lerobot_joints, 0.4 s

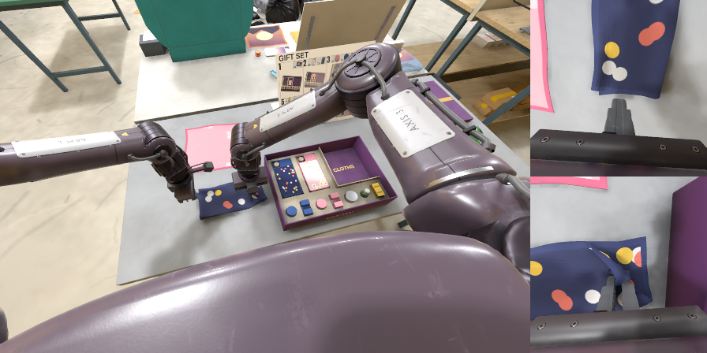R joints 89 10 -127 86 -52 1 -13, 445 -46 18, -1 0 -100, 0 -100 0, 8. L joints 88 32 -119 95 -61 -4 62, 459 154 53, 0 0 -100, -100 0 0, 0. Torso joints 817. Base. Head -14 60. Camera 122 -15 691, 48 -12 -87, -24 -97 0
{"right_j1.pos": 88.6, "right_j2.pos": 9.9, "right_j3.pos": -127.5, "right_j4.pos": 86.2, "right_j5.pos": -52.2, "right_j6.pos": 1.0, "right_j7.pos": -12.7, "right_grip.pos": 8, "left_j1.pos": 88.4, "left_j2.pos": 32.0, "left_j3.pos": -118.9, "left_j4.pos": 94.6, "left_j5.pos": -60.6, "left_j6.pos": -3.7, "left_j7.pos": 61.8, "left_grip.pos": 0, "t1.pos": 817.2, "forward.pos": 0.0, "left.pos": 0.0, "turn_left.pos": 0.0, "pan.pos": -14.1, "tilt.pos": 60.0}

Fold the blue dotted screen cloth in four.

{"right_j1.pos": 88.0, "right_j2.pos": 9.7, "right_j3.pos": -127.7, "right_j4.pos": 85.4, "right_j5.pos": -51.8, "right_j6.pos": 0.9, "right_j7.pos": -13.1, "right_grip.pos": 17, "left_j1.pos": 88.4, "left_j2.pos": 31.9, "left_j3.pos": -118.9, "left_j4.pos": 94.5, "left_j5.pos": -60.6, "left_j6.pos": -3.6, "left_j7.pos": 61.8, "left_grip.pos": 0, "t1.pos": 817.2, "forward.pos": 0.0, "left.pos": -0.1, "turn_left.pos": 0.0, "pan.pos": -14.1, "tilt.pos": 60.0}
